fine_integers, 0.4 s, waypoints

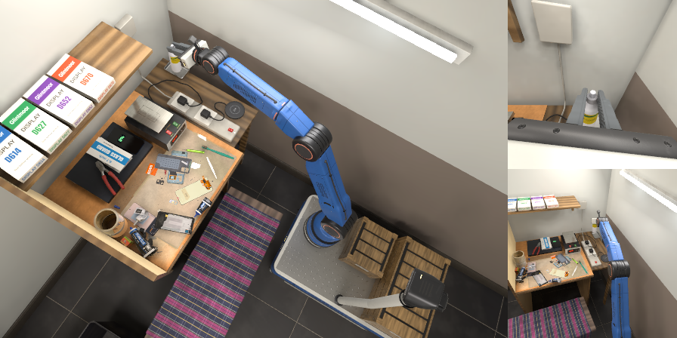R 1329 -241 236, 89 -13 -44, -15 -99 -1, 23. Camera 657 494 1383, 7 -35 -93, -86 -49 12
132925,-24060,23576,26018,-2029,16154,2260

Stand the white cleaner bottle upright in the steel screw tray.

135945,-27577,18613,25729,-2409,16100,1738
